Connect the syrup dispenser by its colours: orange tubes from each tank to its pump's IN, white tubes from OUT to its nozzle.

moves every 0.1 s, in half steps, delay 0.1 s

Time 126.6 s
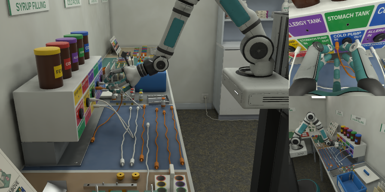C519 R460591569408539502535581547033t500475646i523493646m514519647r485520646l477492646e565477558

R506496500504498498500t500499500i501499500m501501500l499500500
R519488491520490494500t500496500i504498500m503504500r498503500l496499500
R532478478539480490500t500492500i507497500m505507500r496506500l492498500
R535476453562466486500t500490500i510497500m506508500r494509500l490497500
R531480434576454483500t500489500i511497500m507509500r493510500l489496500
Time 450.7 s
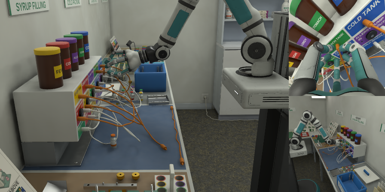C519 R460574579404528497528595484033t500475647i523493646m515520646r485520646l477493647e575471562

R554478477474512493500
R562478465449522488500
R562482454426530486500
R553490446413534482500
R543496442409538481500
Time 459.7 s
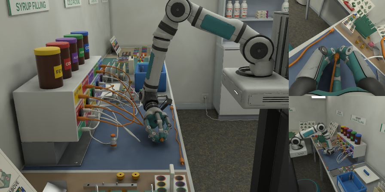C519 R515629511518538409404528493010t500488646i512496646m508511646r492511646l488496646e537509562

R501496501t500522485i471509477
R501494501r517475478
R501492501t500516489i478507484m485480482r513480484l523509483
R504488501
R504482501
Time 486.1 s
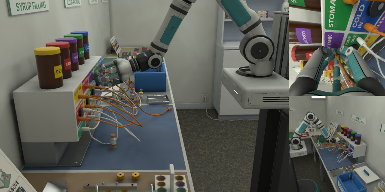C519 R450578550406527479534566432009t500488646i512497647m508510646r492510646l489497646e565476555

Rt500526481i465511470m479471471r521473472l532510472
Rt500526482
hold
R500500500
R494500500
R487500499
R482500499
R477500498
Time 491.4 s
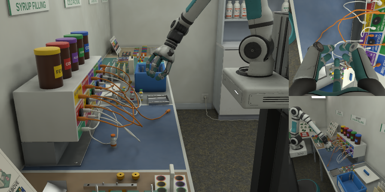C519 R513586585456587479426478564033t500476647i524492647m514520647r486520647l477492646e602462557

R535524538559414492500
R535524538555412491500
R535524538552412488500
R534530537547410484500
R531540534543408480500
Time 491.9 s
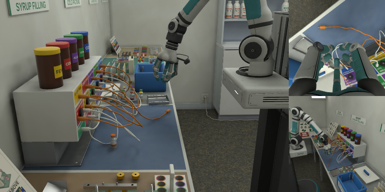C519 R523594596475597497407475474033t500476647i524492647m514520647r486520647l477492646e600462558

R525550529537406477500
R521562525532410475500
R515586519514436473500
R509604514499468475500
R506592508494490480500
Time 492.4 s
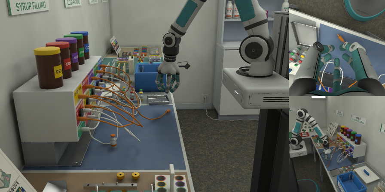C519 R528614602497600505442503419033t500476647i524492647m514520647r486520647l477492646e582469569

R504566504494498489500
R503532500
hold
hold
hold
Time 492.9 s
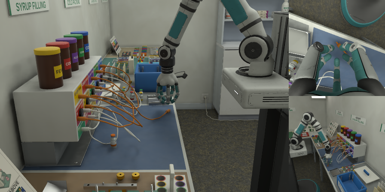C519 R529624603502600503443503418033t500476647i524492647m514520647r486520647l477492646e574474573

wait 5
R501500499
hold
hold
R503498500
hold
R501502499
R502518489501498499500
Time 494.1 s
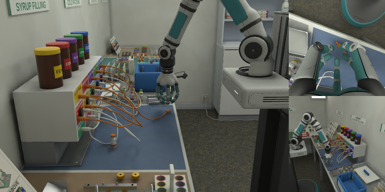C519 R529624602502600503443503418033t500476647i524492647m514520647r486520647l477492646e574475573

R504536481
R504544484500498500500
R504540493
R503530497
R503520500500500500500
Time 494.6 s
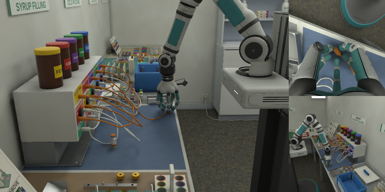C519 R529634599502600503444504417033t500476647i524492647m514520647r486520647l477492646e567480576

R501512501
R503508500
R501504499
hold
hold
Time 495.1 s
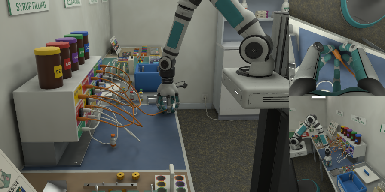C519 R529636599502600503444504417033t500476646i524492647m514520647r486520647l477492646e565481576

Rt500501500i498501500m499499500r501499500l501501500
R503500500
Rt500503499i496502498m498496498r502497498l503501499
R503502500i496501498r502497498
Rm498497499l503501499
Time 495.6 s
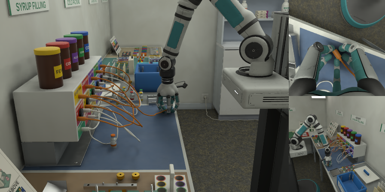C519 R529636600502600503444504417028t500478646i520494645m513517645r487517645l479493646e565481576

hold
R503500500
hold
R503498500501500499500
R501496499510500493500
R500492497521500486500
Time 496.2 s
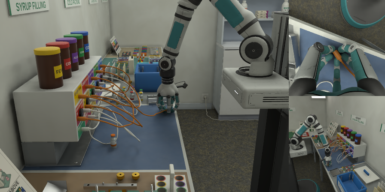C519 R530636600504600505444506417026t500478645i519494645m512517646r488517645l481494645e565481575

R498490493528500482500t500501500
R498488493532500480500
R497488494533500479500r501499500
R496490496533498479500
R495492493533496479500
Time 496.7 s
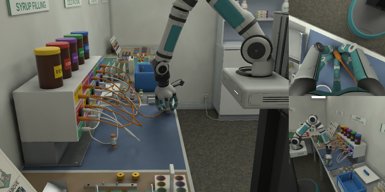C519 R529633599521593531449538423026t500479646i519494645m512517646r488516645l481494645e557484565

R495492493532494480500
R497492492532494480500l501500500
R497494492533494482500
R497496492533492482500t500501500i499501500
R497496492533492482500
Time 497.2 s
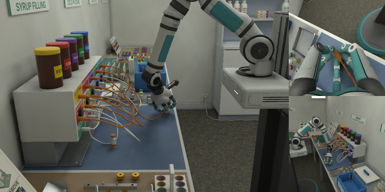C519 R528631598534574558462568437025t500479646i519494645m512516646r488516645l481494645e547493555

R497496492533494482500m499499499
R497498492533494482500t500501500i499500500r501499500
R500498492533494482500t500499501i503499502m501502502r498503502l497499502
R498498493535494483500t500502501i500500502m500499502r500500502l501500502
R500498494525494488500t500504500i498501501m499498501r501498501l502501501
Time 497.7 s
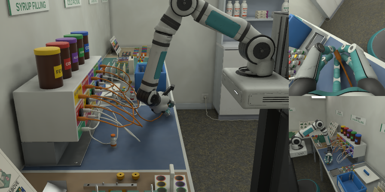C519 R527630596541545580480589460025t500479646i519494646m512517646r488517646l480493646e537508546

Rt500505500i496501500m497496500r503496500l505502500
R501498501t500505500i495502500m496495500r503496500l506502500
Rt500504500i495501500r503496500l505502500
Rt500505500i495501500r503496500l505502500
Rt500505500i495502500m500500499r500500499l506502500
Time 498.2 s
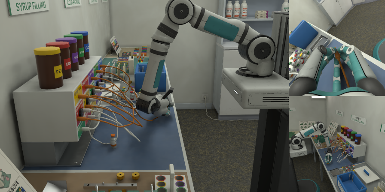C519 R526629595541537584484593467016t500485647i515495647m510513648r490513647l486495647e535510545

R501498501t500501500i498501499m498497499r502498499l502501499
R501496501t500506495i490503493m492489493r508490493l511503493
Rt500514490i478506484m484479484r515480484l522507483
R503494500t500523484i468510474m479472473r521472474l532510473
R503492500t500523483i467511472m478472471r521472473l533511471
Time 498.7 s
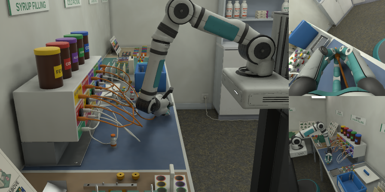C519 R526629595541537584484593467010t500489645i512496646m509510646r492511646l489496646e536510545

R501488501m478473472r520473474
R503482503
R503476503t500522484
R501470501
R501472501
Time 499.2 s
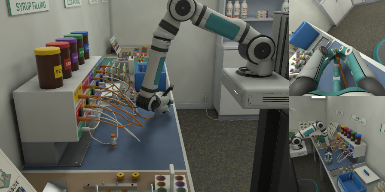C519 R527625595541537584484593467008t500490645i511496646m509510646r492510646l489496646e537507545

R501486501
hold
hold
hold
hold
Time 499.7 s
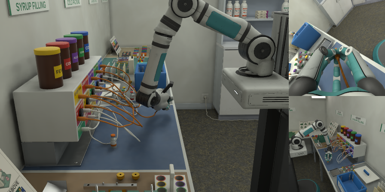C519 R527622595541537584484593467008t500490645i511496646m509510646r492510646l489496646e539504545

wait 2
R490474505500500506500
R479446505496500513500i469512472m477474472r521474474
R473432505476492511500
R470432505455482507500
R471436508445472506500
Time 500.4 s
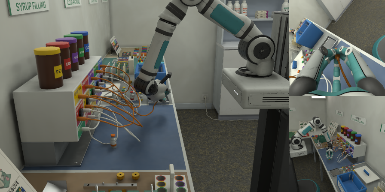C519 R521611596534549580480587455008t500490645i511496645m508510646r492510646l489496646e546494546

R471442508444462505500
R468444508449450508500
R466446510452442510500
R466450510461438513500
R464456510474436517500
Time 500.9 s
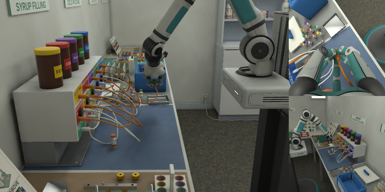C519 R510596597495585552509552415008t500490645i511496645m508510646r492510646l489496646e581467554

R461460507481434518500
R461464507488438525500
R458468507494446530500
R455476505492456536500
R445480504483470547500
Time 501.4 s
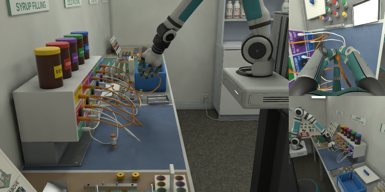C519 R497587598452583529540550423008t500490645i511496645m508510646r492510646l489496646e595463556

R436484504487472553500
R435492503502462548500
R432502503520452543500
R432512503534448540500
R434518501545450539500
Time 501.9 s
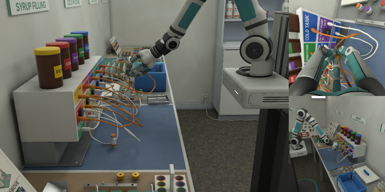C519 R478585599416554507542572445008t500490645i511496645m508510646r492510646l489496646e583468566

R435526500551456539500
R435532500548466536500t500521485i469512472m476474472r521474475l533511471
R436536498531478526500
R440536497513488512500t500522484i468510473m479472472r521473473l532511472
R455528496504492504500
